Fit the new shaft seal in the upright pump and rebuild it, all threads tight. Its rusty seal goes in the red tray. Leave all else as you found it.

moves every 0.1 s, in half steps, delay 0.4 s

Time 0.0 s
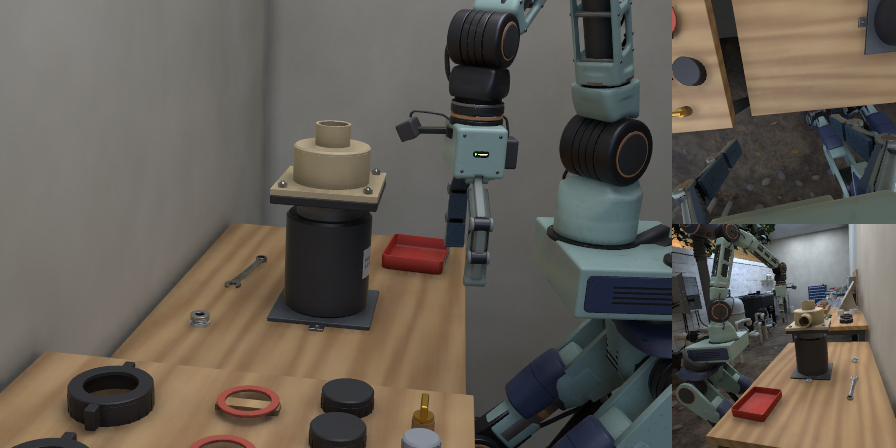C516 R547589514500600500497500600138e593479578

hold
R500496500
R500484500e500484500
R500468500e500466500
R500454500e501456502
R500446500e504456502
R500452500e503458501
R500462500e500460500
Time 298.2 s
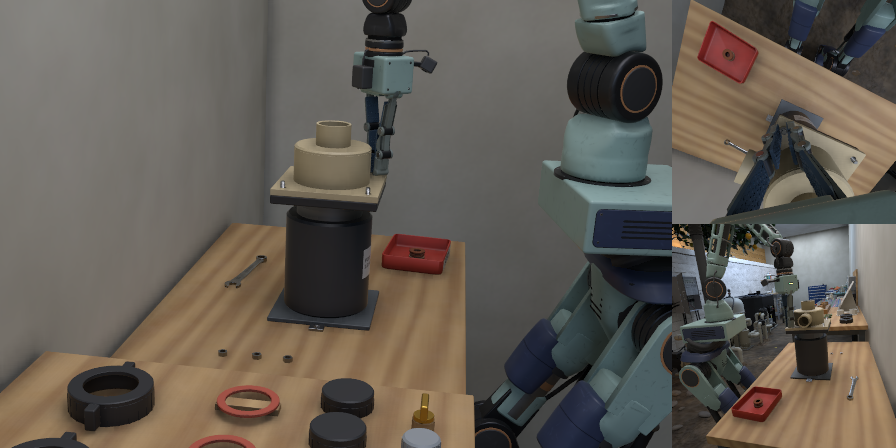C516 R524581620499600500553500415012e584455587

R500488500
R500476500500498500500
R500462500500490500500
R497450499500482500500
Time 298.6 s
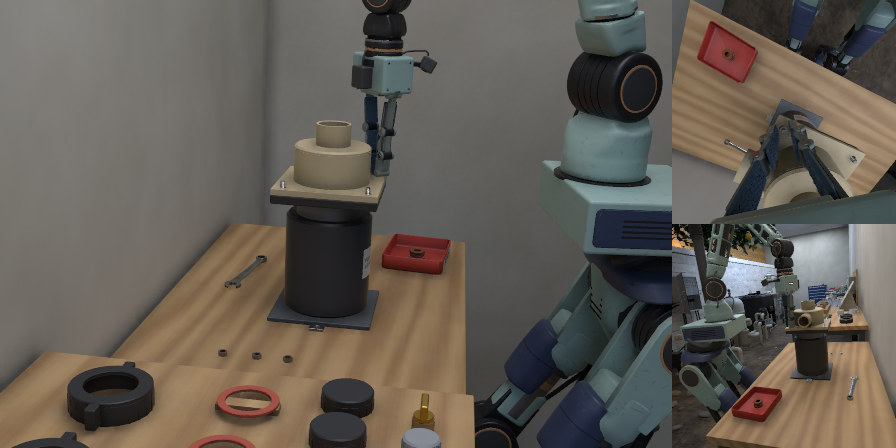C516 R524581620499600500553500415020e584455587

R492434498500474500500
R486420497500466500500
R474414492499464498500
R461420489499464498500
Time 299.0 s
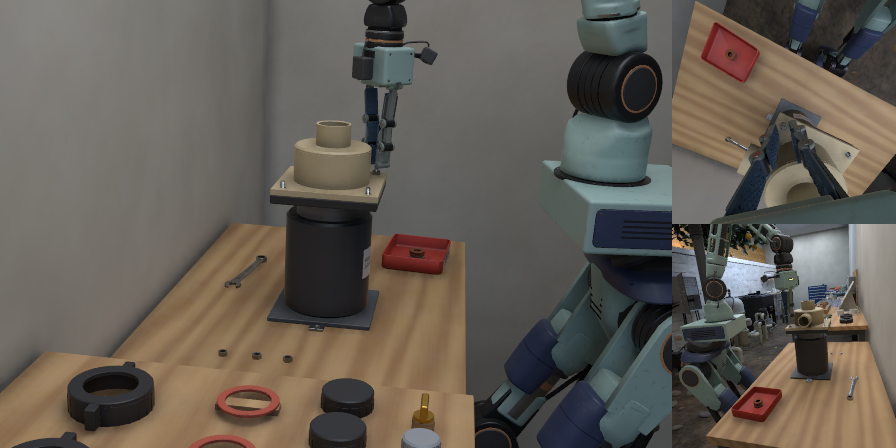C516 R524576620499600500556500417020e588454589

R447436485500462500500
R435452481500462500500
R421472477500464500500
R413490475500464500500
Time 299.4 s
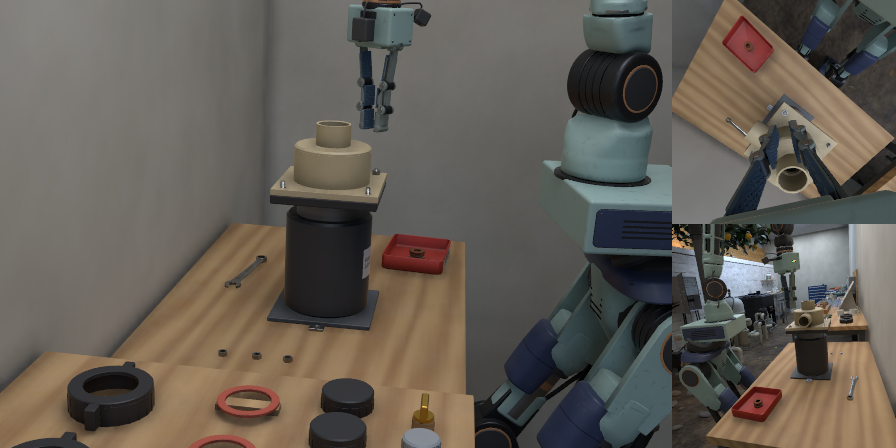C516 R520559619499600500573500432020e596452592

R412506474500462500500
R413514471500462500500
R414520465500462500500
R420524457499464503500
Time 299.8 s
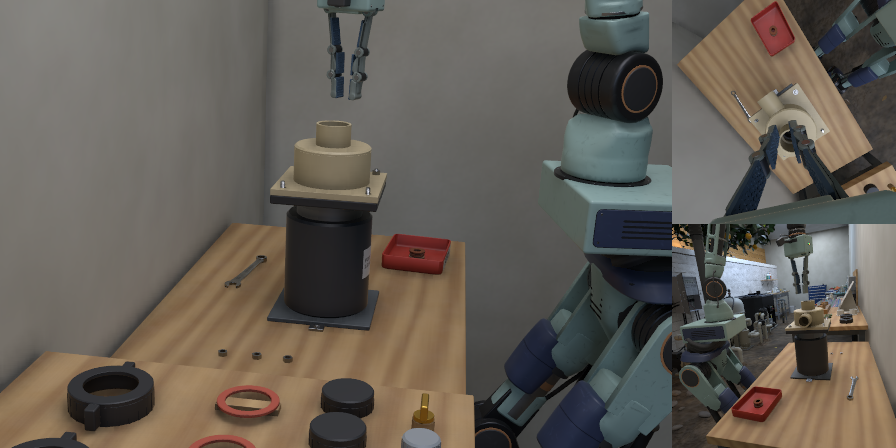C516 R507548616499600500589501455020e587454588

R432526445499464503500
R446526434499464503500
R468526424501464502500
R489526416501462502500
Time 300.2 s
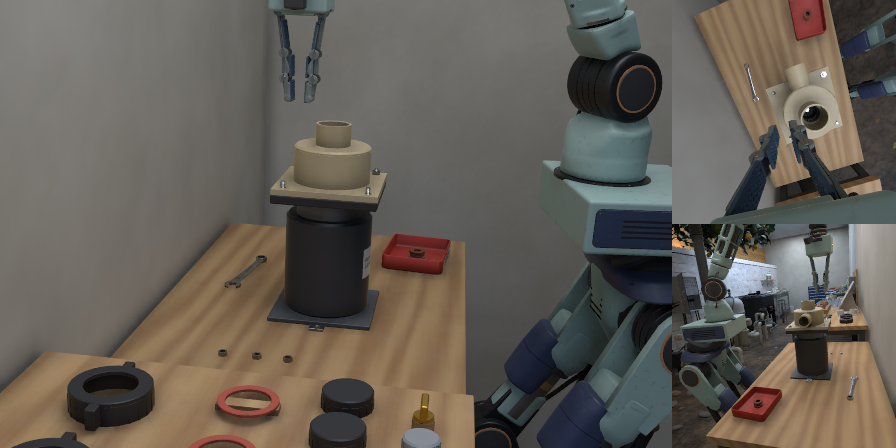C516 R488550609501600500598499482020e570462584

R507524412499462503500
R520522413498464501500
R529524417500464500500
R534530421500464500500
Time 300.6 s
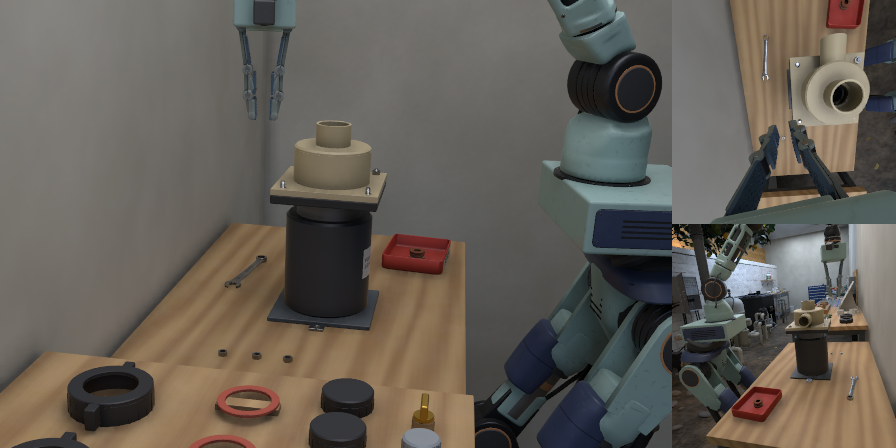C516 R476556596500600500600500509020e561468580

R534540428498464501500
R532552437500464500500
R529568443500462500500
R524578451500462500500
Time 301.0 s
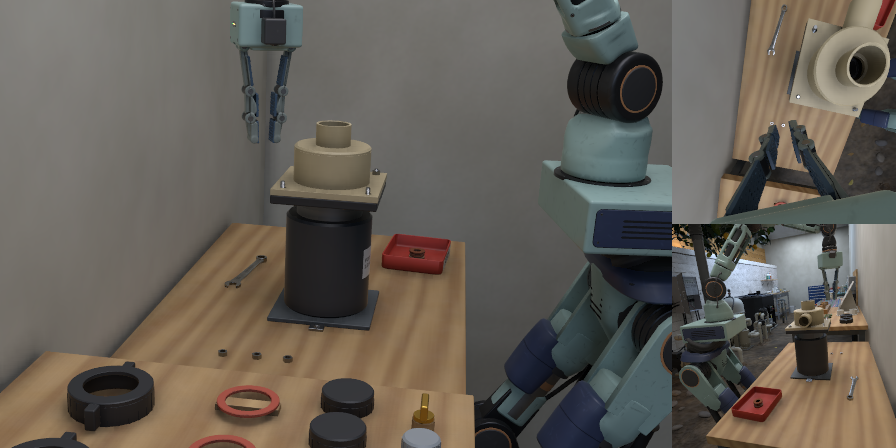C516 R479562577500600500593500537020e564467575

R517580462499464498500
R514582468499464498500
R512588474498462501500e474526480
R511590479498464501500
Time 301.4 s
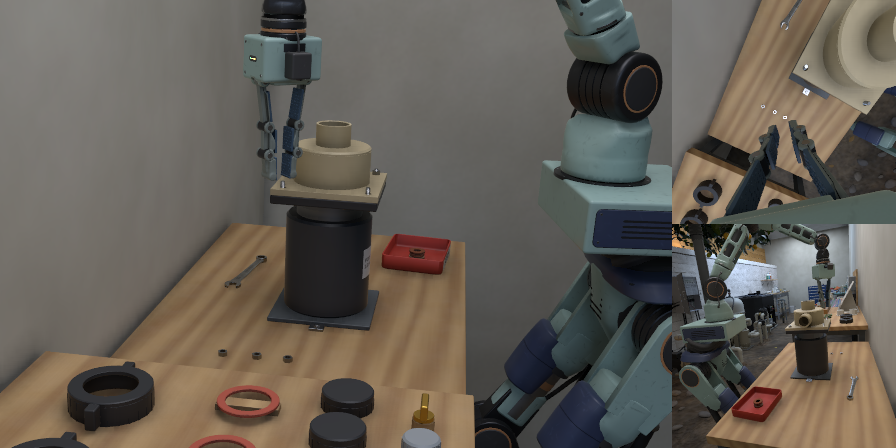C516 R486573562499600500579500561020e566467571

R509590483500464500500
R507592489500462500500
R505590490498464501500
R502590492498464501500
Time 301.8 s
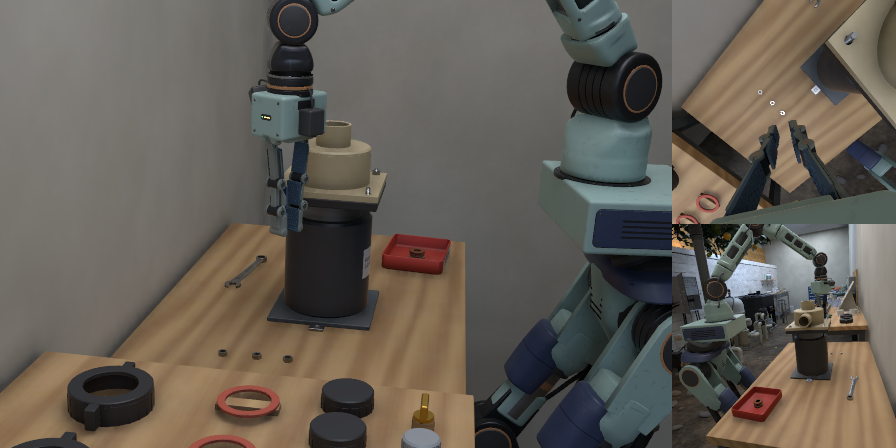C516 R489591555500600500559500581020e561472567

R501590495500464500500
R501582497501466502500
R501564497499474503500
R502548499498482501500
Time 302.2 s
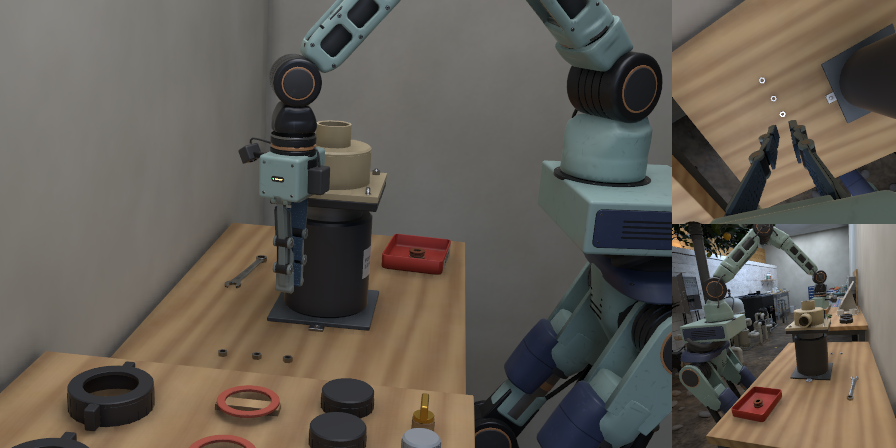C516 R491611552500600500535500594020e553480564

R500524500498490501500
hold
R500498500500500500500
hold
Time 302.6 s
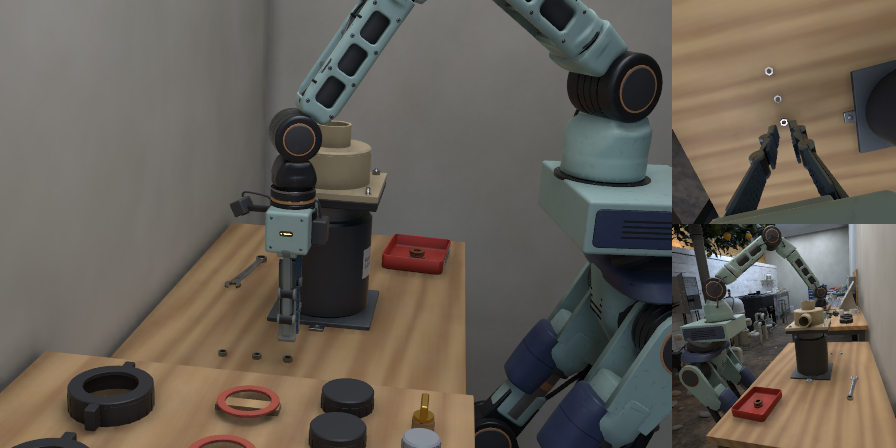C516 R491629551500600500511500599020e544490564

hold
R500514500
R498526501
R498528501
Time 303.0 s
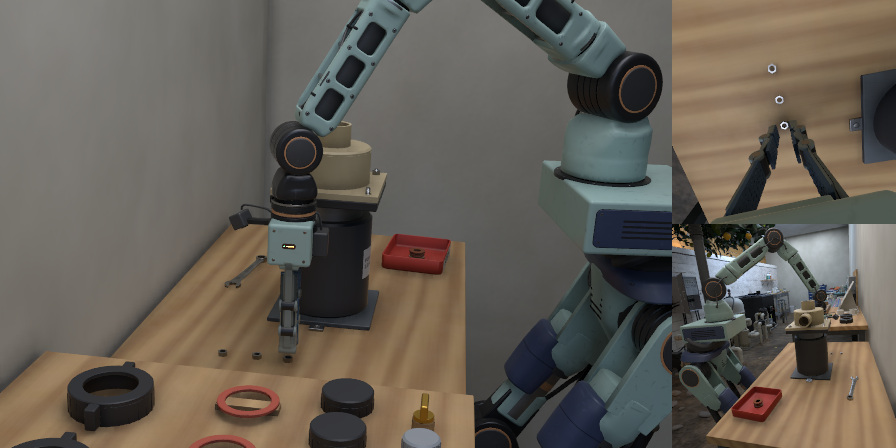C516 R491632550500600499506501600020e543492564

R500520500
R500512500
hold
R500502500500502500490
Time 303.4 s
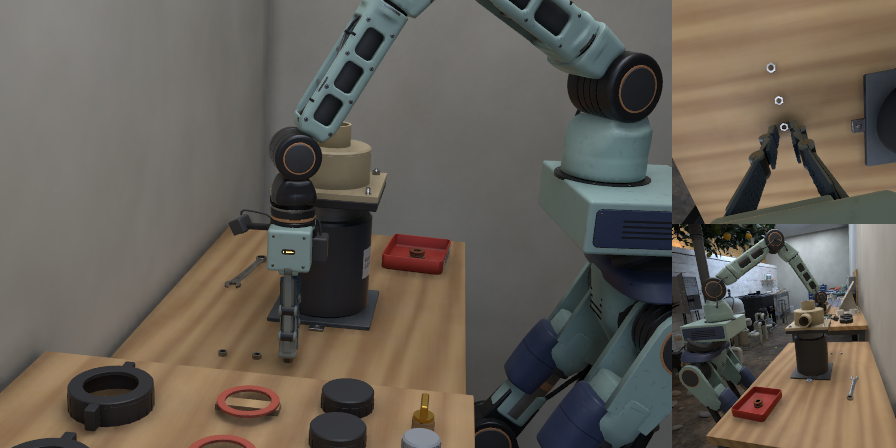C516 R491635551500600499506501600020e542494564

R500502500500502500490
R500502500500500500480
hold
hold
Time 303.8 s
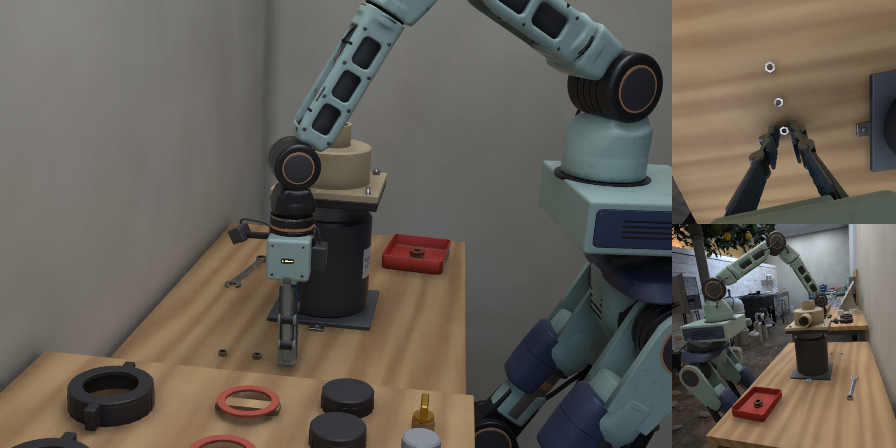C516 R491637551500600499506501600020e541496563

hold
hold
hold
R500490500500498500500
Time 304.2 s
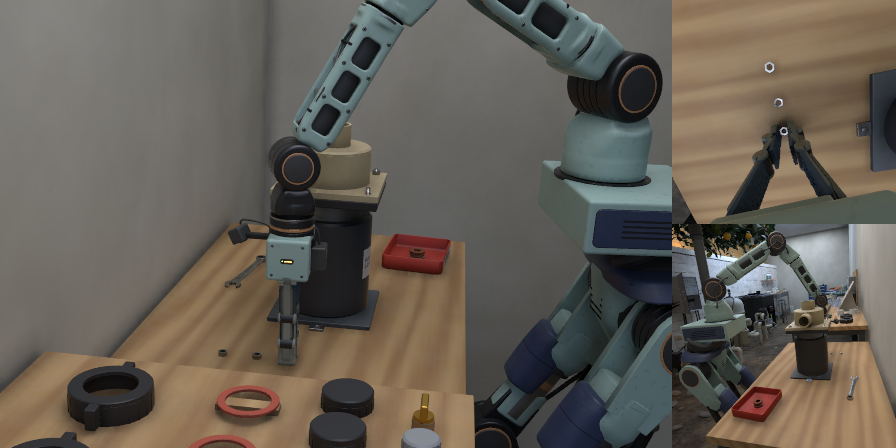C516 R491637551500600500507501600012e541496563

R500476500500494500500
R500460500500484500500
R498446501500476500500
R499434503502470499500
R498426504502464499500
R497426507500464500500
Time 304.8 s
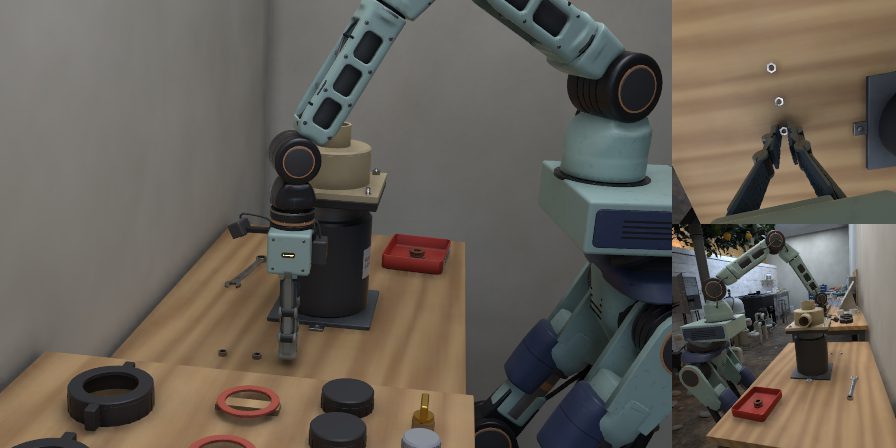C516 R491634551500600499503501600012e541494564

R495424510500462500500
R494424513500462500500
R490424515501464497500
R489430521501464497500
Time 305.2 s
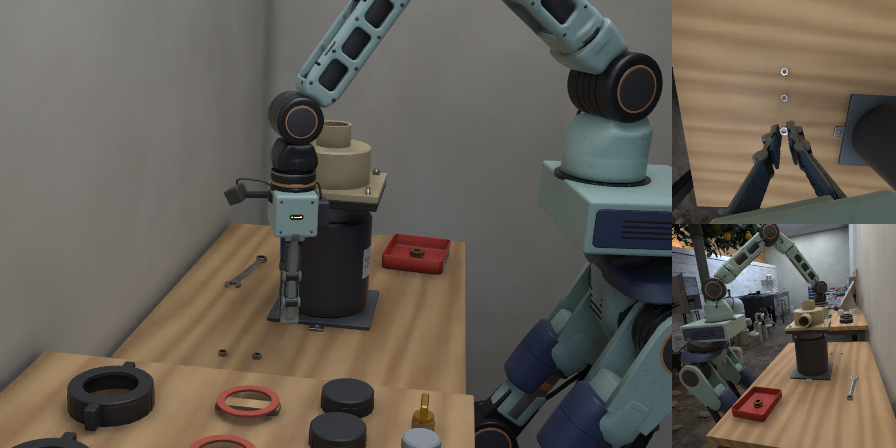C516 R491619551499600500479500598012e546485568

R483432526500462500500
R480438537500464500500
R477446544500464500500
R477448551500462500500
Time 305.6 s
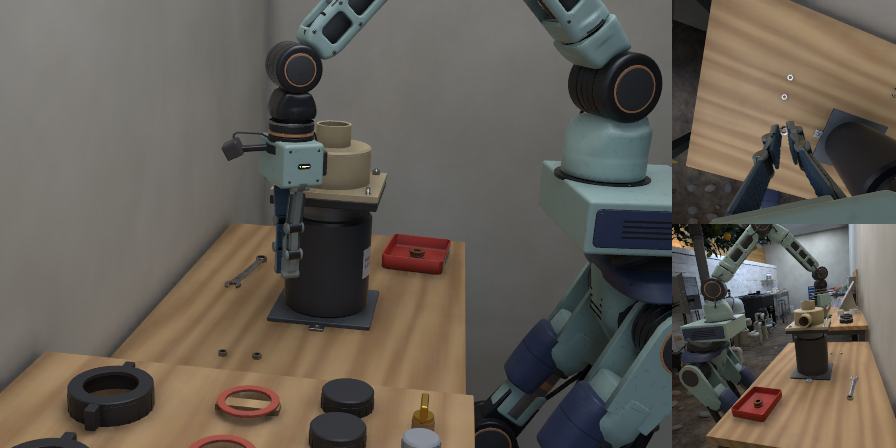C516 R489603555500600500453500588012e552476575

R482450555500462500500
R487450557500464500500
R493450558502464499500
R498450559502462499500
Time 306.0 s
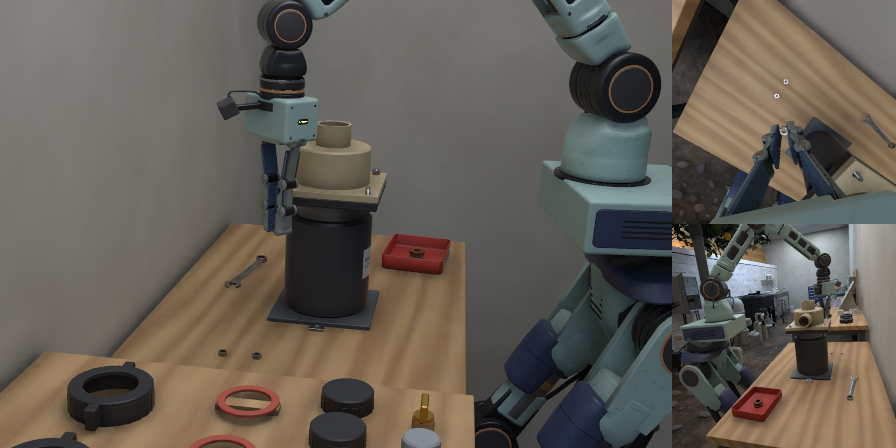C516 R485589563499600500430500571012e556471583

R506454560500464500500
R510456559500464500500
R513460560502462499500
R509478546502464499500
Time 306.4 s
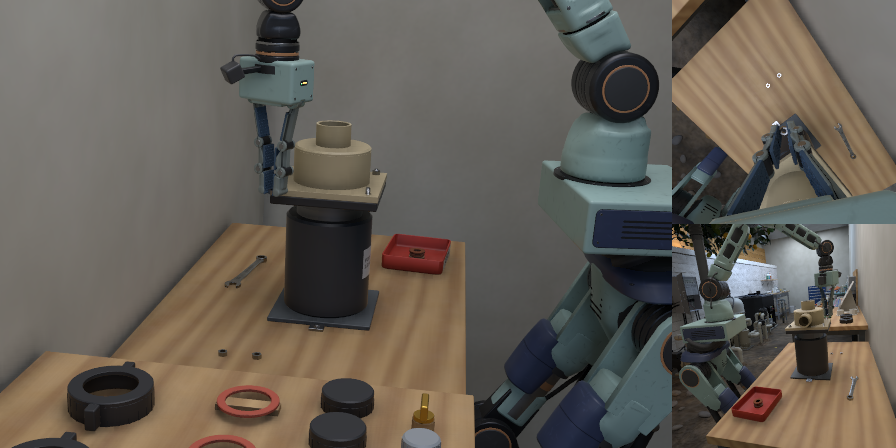C516 R483578576499600500413500549012e559468591

R506496529499466498500
R504508514499474498500
R500510504500482500500
R500506500503490501500
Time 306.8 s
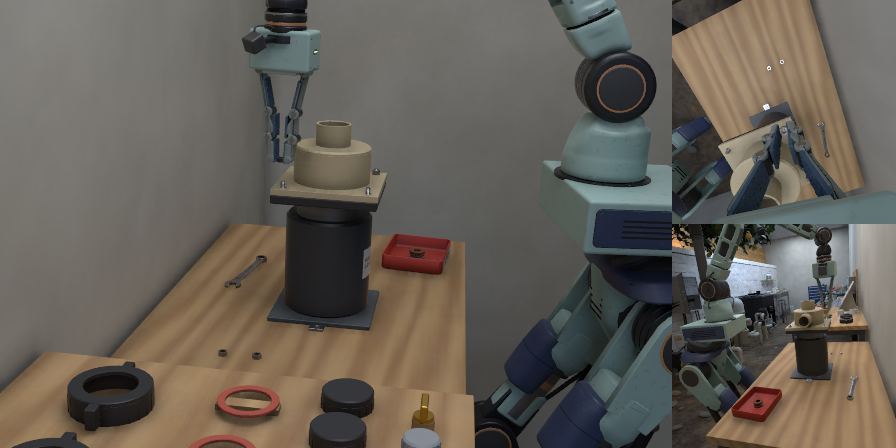C516 R485569589499600500403499523012e565464597

R500502500
R500500500500500500500
hold
R500504500
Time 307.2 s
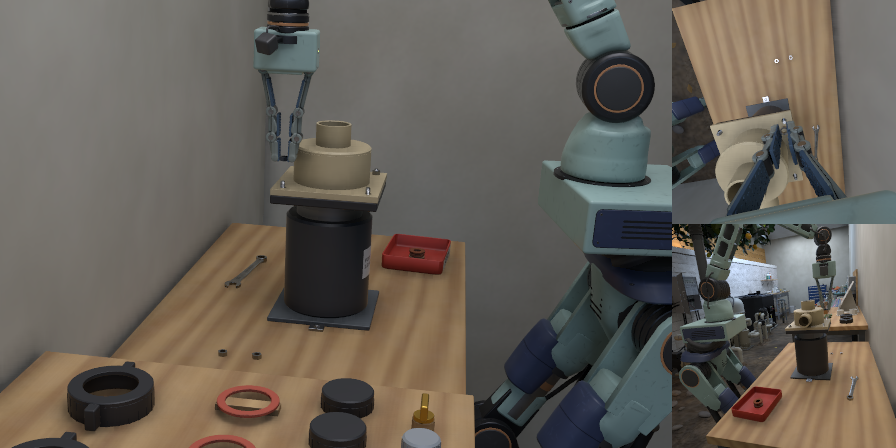C516 R486570591500600500400500505012e565464600

R499520498
R497536499
R497534499
R500522500498500501500
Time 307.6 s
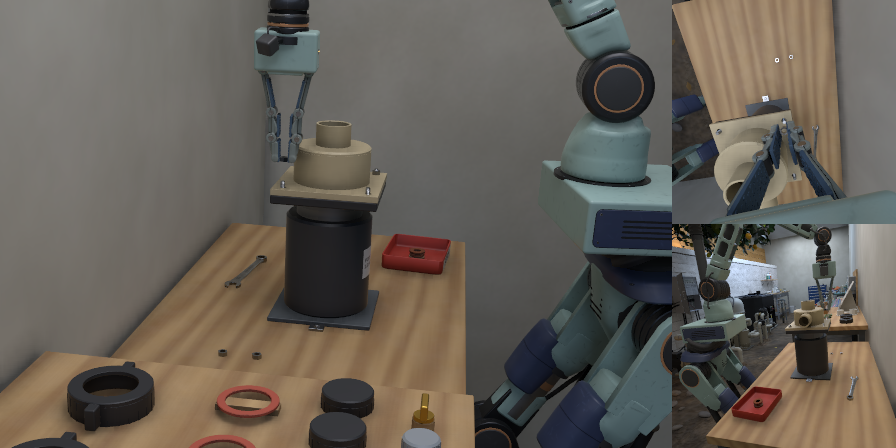C516 R486571591500600500400500505012e565464600

R502512499
R500510500
R500510500
R500512500
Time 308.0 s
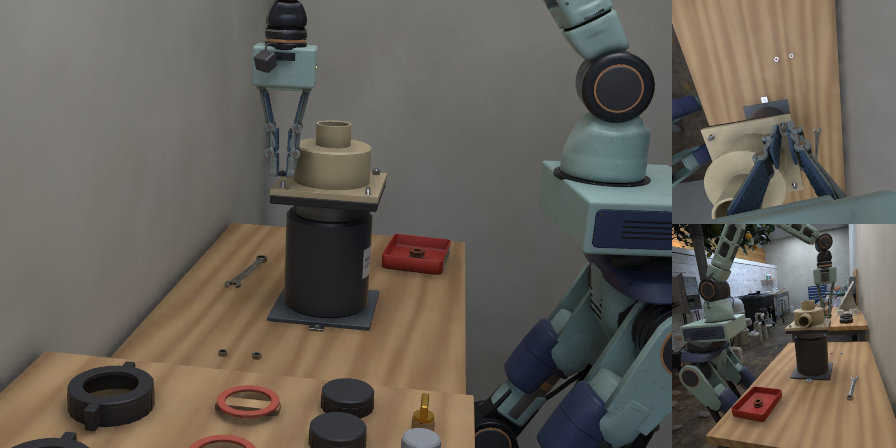C516 R485577591500600500400500505012e563466600

R500512500
R500510500
R500508500
hold
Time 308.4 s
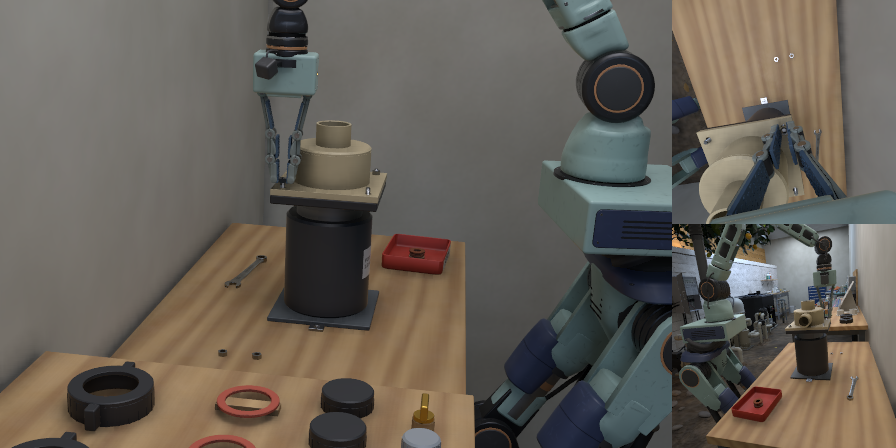C516 R485579591499600499400499505012e562466600

hold
R500508500500544500500
R500506500500588500500
R500506500499608498500
R500506500499608498500
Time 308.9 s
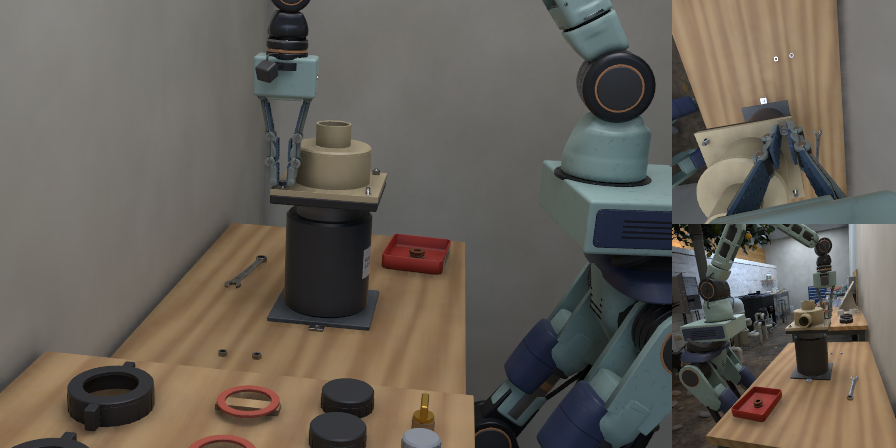C516 R485580591499600499400499505012e561466600

R500506500500608500500
R500504500500608500500
R500504500499610498500
R500504500499608498500
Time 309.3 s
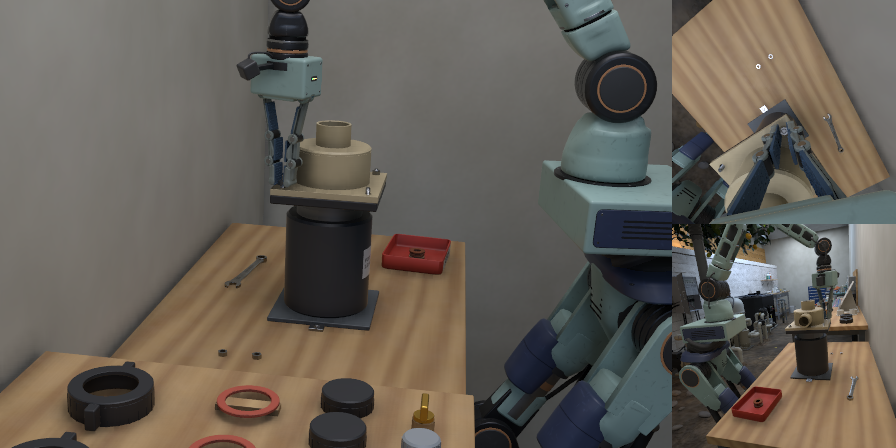C516 R485580591499600499415500553012e562466597

R500504500500610500500
R500504500500608500500
R500502500500608500500
R500502500499608498500
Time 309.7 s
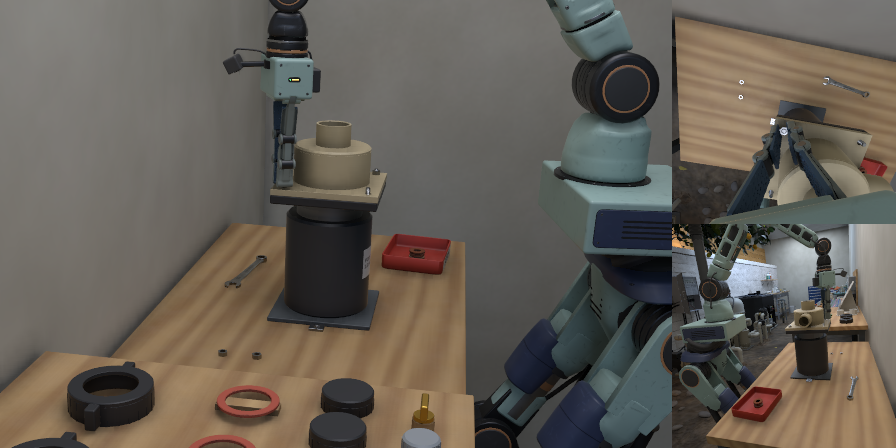C516 R485580591499600499479501598012e562466592

R500502500499608498500
R500502500500608500500
R500502500500604500500
R500500500500608500500e499508463
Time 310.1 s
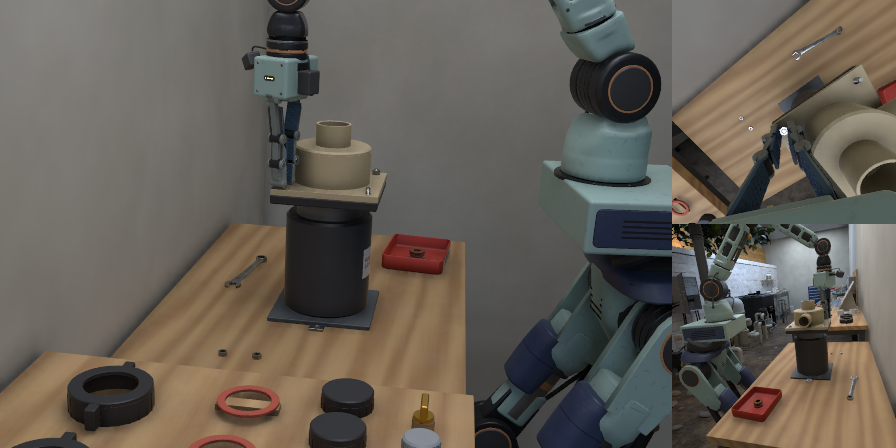C516 R485580591499600500556501583012e562466586

R500500500502608499500
R499500498502606499500
R500500500500606500500
R500498500500600500510
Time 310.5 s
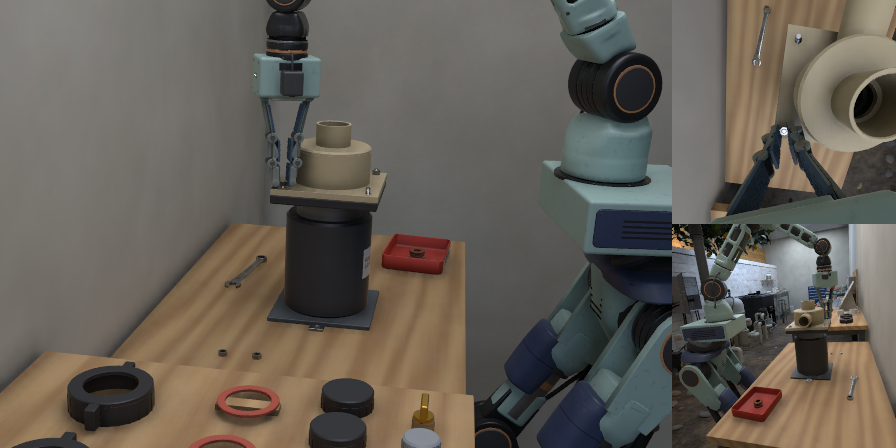C516 R485580591499600499599501517012e562467581

R500498500500562500508
hold
hold
R500500500500492500500
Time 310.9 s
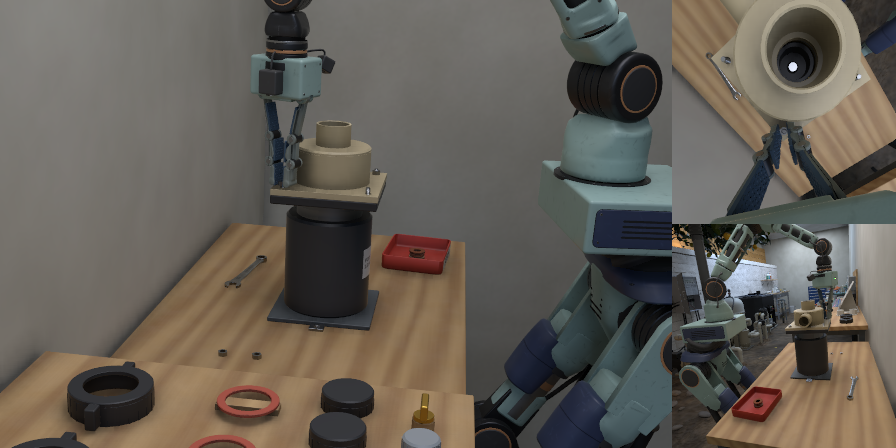C516 R485580591499600499580500440012e561469574

R500500500500456500500
R500500500500416500500
R500500500500396500500
R498500501500392500500
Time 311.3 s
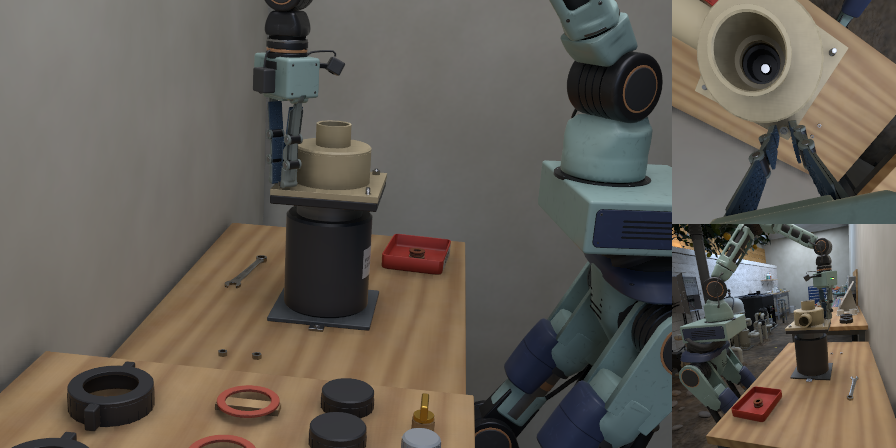C516 R485580591499600499561500421020e561470572

R500500500500394500500
R500500500500394500500
R500500500500392500500
R499500498500390500500
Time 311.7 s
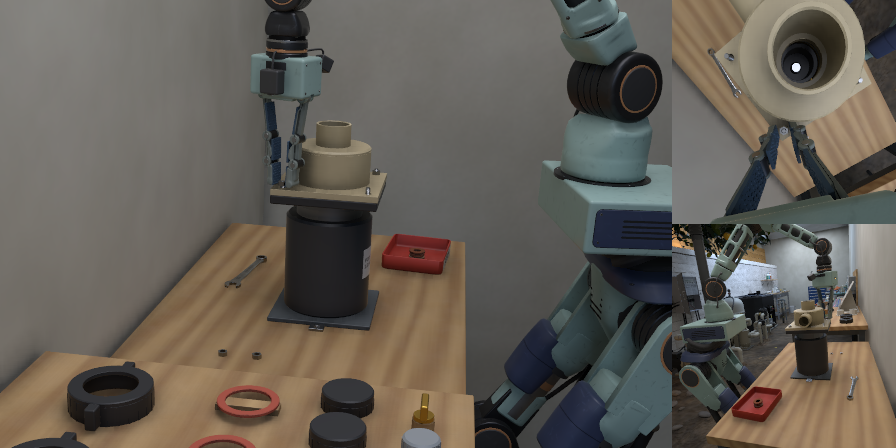C516 R485580591500600499593500462020e562468576

R499500498500394500500
R500500500500396500500
R500500500500394500500
R500500500500394500500
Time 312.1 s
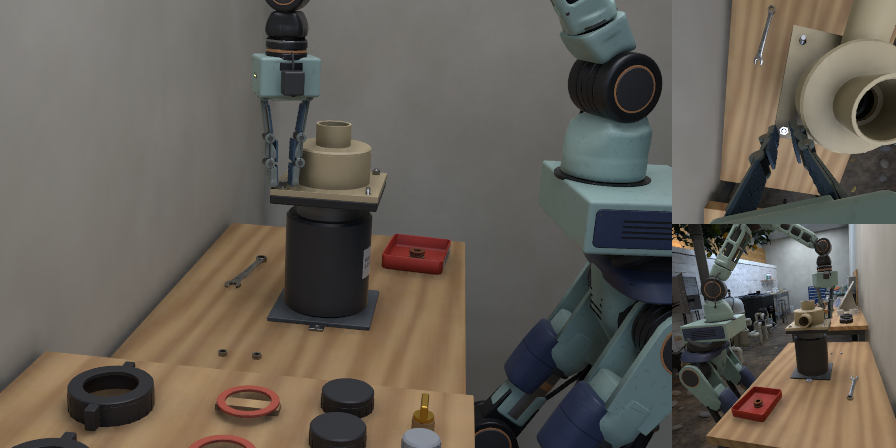C516 R485580591500600500591500541020e562467582

R500500500500394500500
R500500500500394500500
R500500500500392500500
R500500500500392500500
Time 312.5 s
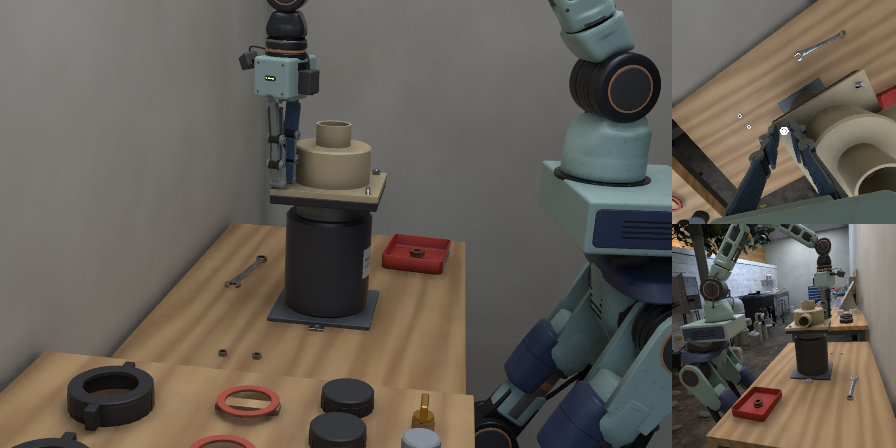C516 R485580591500600500533500594020e562466588

R500500500500392500500
R500500500500394500500
R500500500500394500500
R500500500500394500500
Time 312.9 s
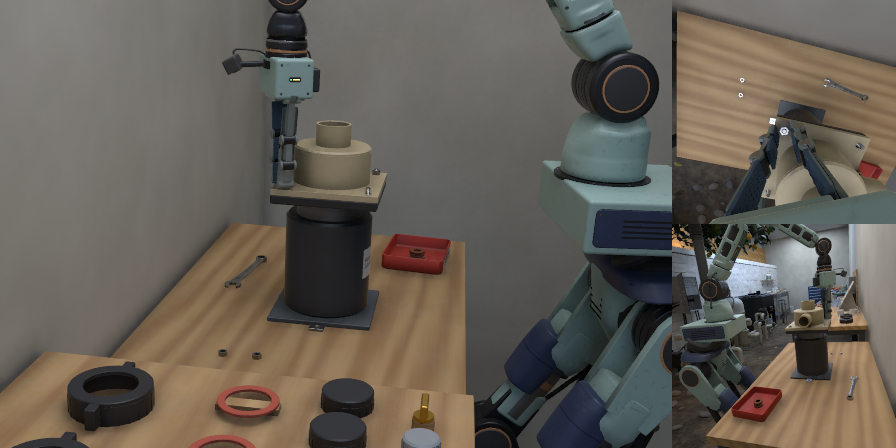C516 R485580591499600500456500590020e562466593

R500500500500392500500
R500500500500392500500
R500500500500396500500
R500500500500392500500
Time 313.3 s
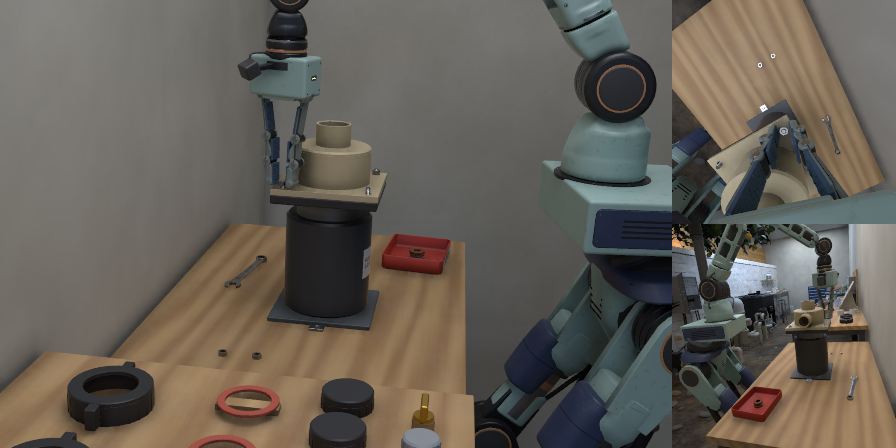C516 R485580591499600500405499530020e561466598

R500500500500392500500
R500500500500402500500
R500500500500438500500
R500500500500478500500
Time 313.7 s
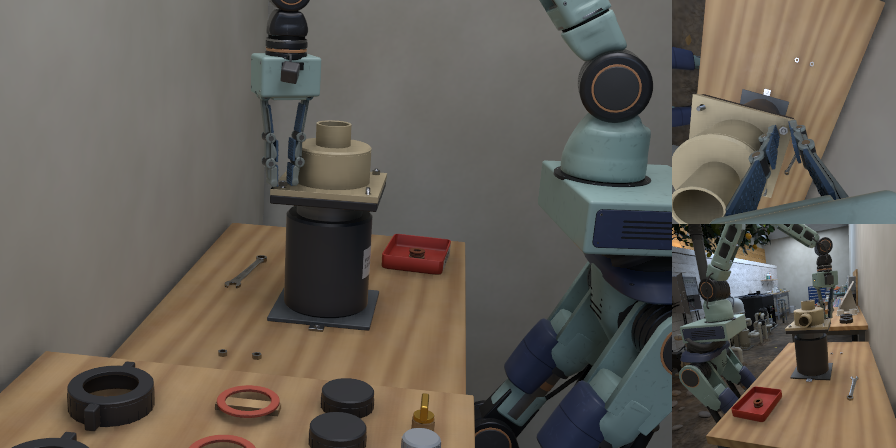C516 R485580591499600500412499452020e561467604

hold
hold
R500500500500500500480
hold
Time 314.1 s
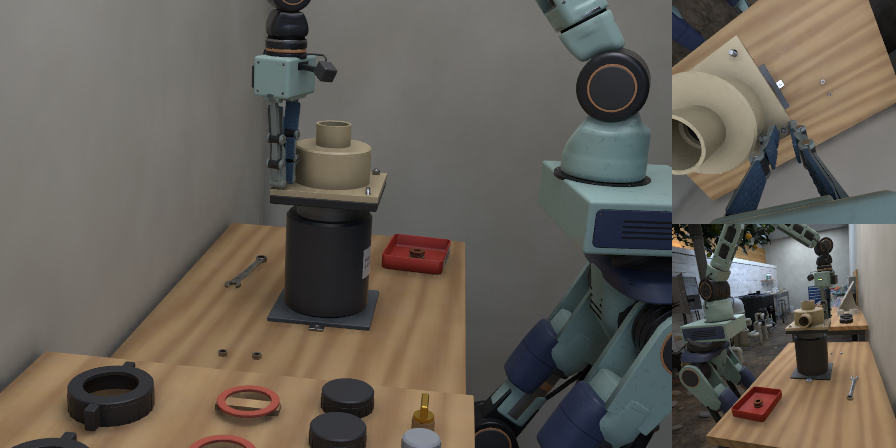C516 R485580591500600500461500408020e561468609

hold
hold
hold
hold
R501500497500524500500
